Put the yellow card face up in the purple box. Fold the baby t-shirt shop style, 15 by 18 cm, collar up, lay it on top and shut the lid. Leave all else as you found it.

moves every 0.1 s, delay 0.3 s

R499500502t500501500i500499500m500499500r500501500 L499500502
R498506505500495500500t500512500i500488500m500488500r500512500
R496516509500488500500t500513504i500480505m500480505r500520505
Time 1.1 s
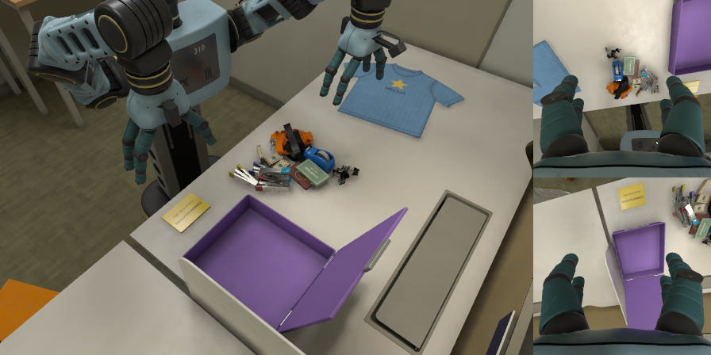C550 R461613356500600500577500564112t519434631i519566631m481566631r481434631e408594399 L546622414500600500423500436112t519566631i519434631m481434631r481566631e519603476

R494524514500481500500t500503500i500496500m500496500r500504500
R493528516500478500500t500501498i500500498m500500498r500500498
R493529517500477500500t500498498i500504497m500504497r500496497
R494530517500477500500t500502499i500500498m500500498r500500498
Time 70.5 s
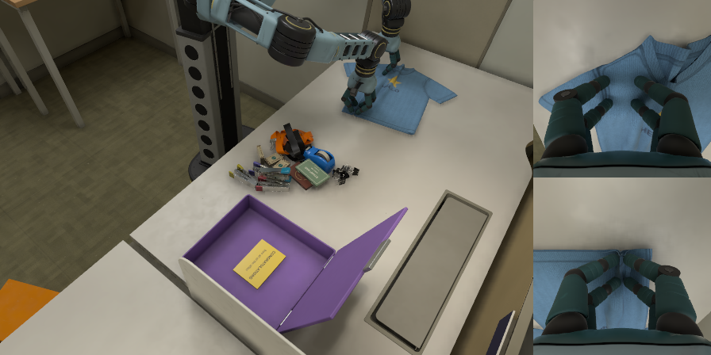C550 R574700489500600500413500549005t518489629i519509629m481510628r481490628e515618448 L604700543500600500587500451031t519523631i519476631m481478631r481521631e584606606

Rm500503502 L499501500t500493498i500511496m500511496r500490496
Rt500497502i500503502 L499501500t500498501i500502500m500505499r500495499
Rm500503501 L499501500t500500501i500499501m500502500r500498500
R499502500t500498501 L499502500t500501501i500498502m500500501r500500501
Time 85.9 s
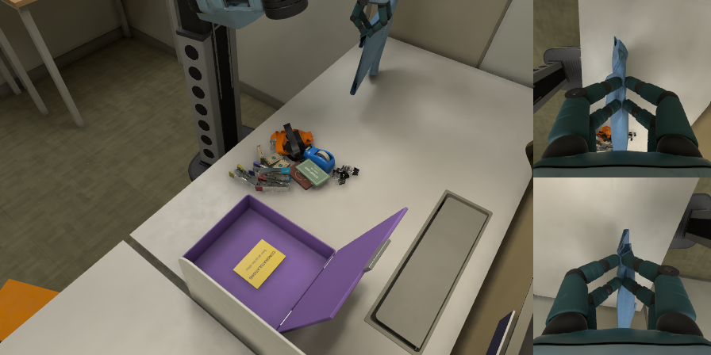C550 R571635490506600497413507549000t518491627i519507627m481507627r481492628e508587443 L602635545506600497587493451000t519509628i519493627m481492628r481508628e575583620

R514514491498500496500 L514513491
R515513491i500468476 L515513491498500497500
R515513491499500497500 L514513491498500496500
R515514491498500497500 L514514492498500496500
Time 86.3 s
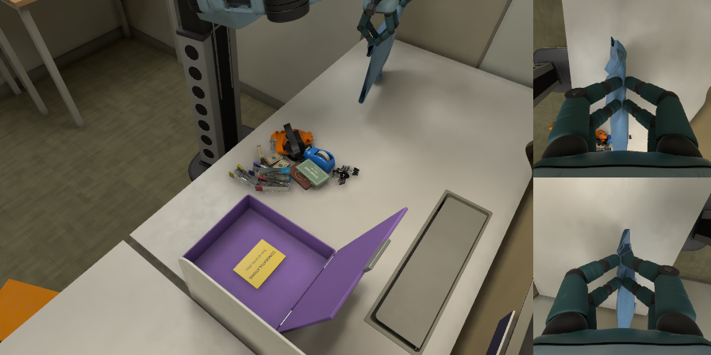C550 R576640487510599494413511549000t518491628i519507627m481507627r481492628e509589444 L608640542509599495587489451000t519509628i519493627m481492628r481508628e577585618

R514514491498500496500 L514513492498500496500
R514514491498500496500 L514513491498500497500
R514513491498500496500 L514513491498500497500
R514513491498500497500 L515513491498500497500
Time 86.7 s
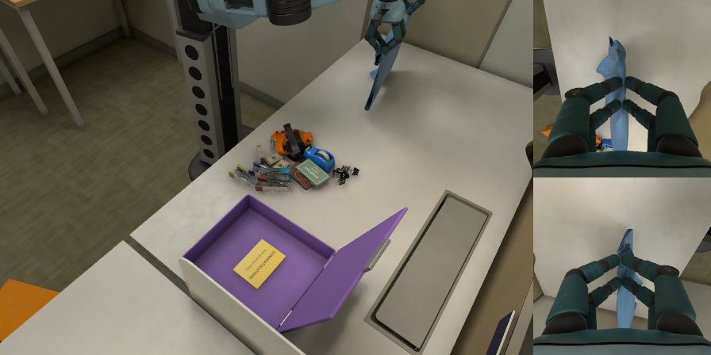C550 R582644483513599493414515549000t518491628i519507627m481507627r481492628e511591445 L613645539513599493586485452000t519510628i519493627m481492628r481508628e578586615

R514513491498500497500 L515514491498500496500
R514513491498500497500 L514513492
R513512492499500496500 L513512492498500496500t500476486
R513511492499500496500 L513511492
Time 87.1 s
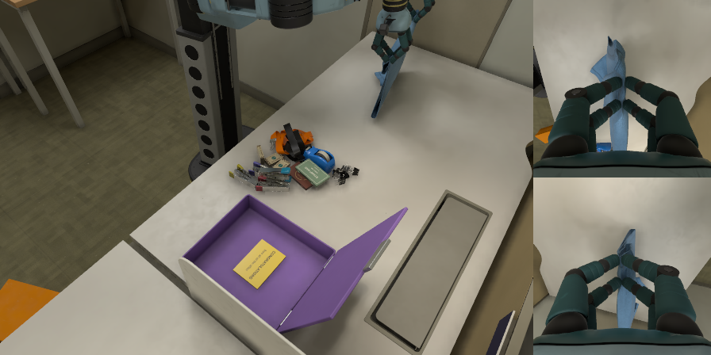C550 R588649480516598491414519548000t518491628i519507627m481507627r481492628e512594446 L619649536516598490586482452000t519510628i519493627m481492628r481508628e580588612

R513511492498500496500 L513511492498500496500
R513511492498500497500 L513511492
R513511492498500497500 L513511492498500496500
R513511492498500497500 L512511492
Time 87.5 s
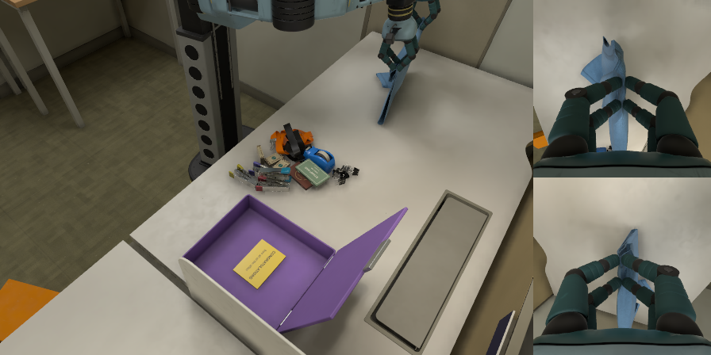C550 R593654477520597489415523548000t518491628i519507627m481507627r481492628e514596447 L624654533519597489585478452000t519510628i519493627m481492628r481508628e581590609

R512511492498500496500 L512510492498500496500
R512511492 L512511493498500496500
R512512492499500497500r500534475 L513511492498500496500
R513511492498500496500 L513511493498500497500
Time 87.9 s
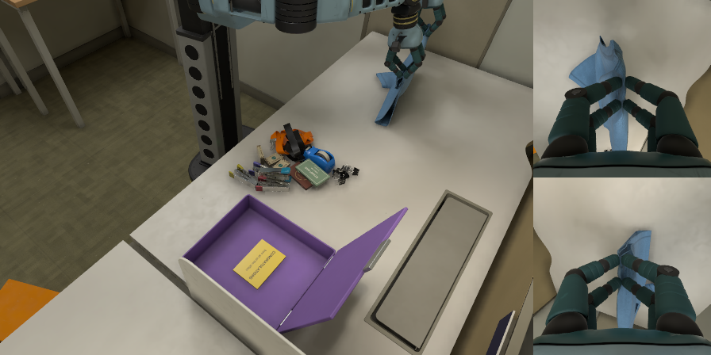C550 R598658475523596487416526547000t518491628i519507627m481507627r481492628e516598449 L629658530523597487584474453000t519510628i519493627m481492628r481508628e582592605

R513511492498500496500 L513511492498500497500r500465473
R513511492498500496500 L513510492498500497500
R512510492 L512510493498500496500e502503487
R508507494499500498500 L508507495499500497500e501502490
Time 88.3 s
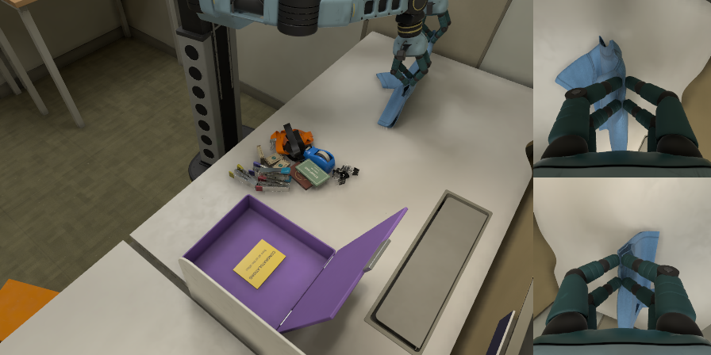C550 R603662472526595485417530547000t518491628i519506627m481507628r481492628e517601451 L634662527526595485583470453000t519510629i519493627m481492628r481508628e583594602

hold
hold
hold
hold
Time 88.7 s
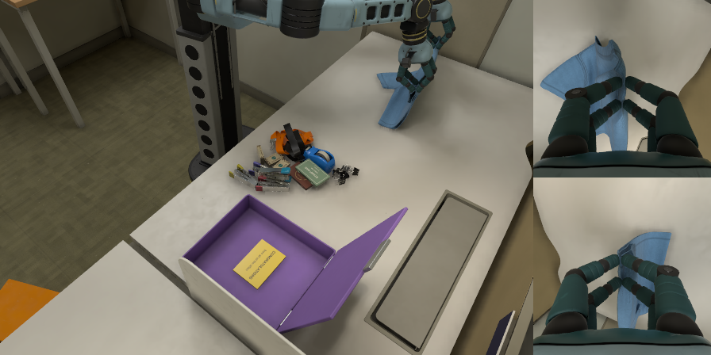C550 R607665469529594484418533546000t518491628i519506627m481507628r481492628e519603453 L638666525529594483582467454000t519510629i519493627m481492628r481508629e584595599

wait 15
R495502502499500499500 L496501502500500499500
R492505503499500498500 L492504504499500498500
R490507505499500497500 L490506505499500497500
R489507505499500497500 L489507505498500497500
